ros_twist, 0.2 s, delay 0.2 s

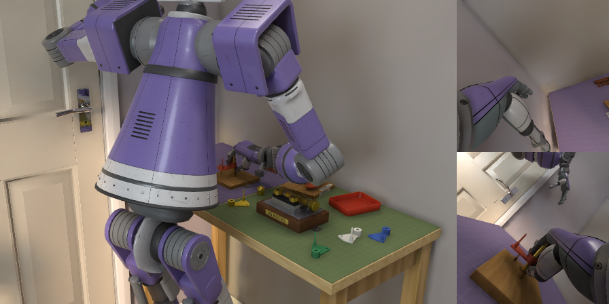R 413 118 846, 25 61 -75, 10 76 65, 6, tips 15 36 123, 25 60 126, 6 53 125, -10 41 60. L 422 399 1178, 0 0 -100, -100 0 0, 96, tips 15 12 123, 21 -106 124, 4 -106 125, -13 -107 122. Base. Camera -917 -731 1420, 79 52 -32, 55 -83 1

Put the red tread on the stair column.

right_twist: {linear: {x: -0.003, y: -0.002, z: 0.046}, angular: {x: 0.00, y: 0.00, z: 0.00}}
right_gripper: {position: 0.002}
right_thumb: {thumb_x: 0.000, thumb_y: 0.000, thumb_z: 0.000}
right_index: {index_x: 0.000, index_y: 0.000, index_z: 0.000}
right_middle: {middle_x: 0.000, middle_y: 0.000, middle_z: 0.000}
right_ring: {ring_x: 0.000, ring_y: 0.000, ring_z: 0.000}
left_twist: {linear: {x: 0.000, y: 0.000, z: 0.000}, angular: {x: 0.00, y: 0.00, z: 0.00}}
left_gripper: {position: 0.096}
left_thumb: {thumb_x: 0.000, thumb_y: 0.000, thumb_z: 0.000}
left_index: {index_x: 0.000, index_y: 0.000, index_z: 0.000}
left_middle: {middle_x: 0.000, middle_y: 0.000, middle_z: 0.000}
left_ring: {ring_x: 0.000, ring_y: 0.000, ring_z: 0.000}
cmd_vel: {linear: {x: 0.000, y: 0.000}, angular: {z: 0.00}}
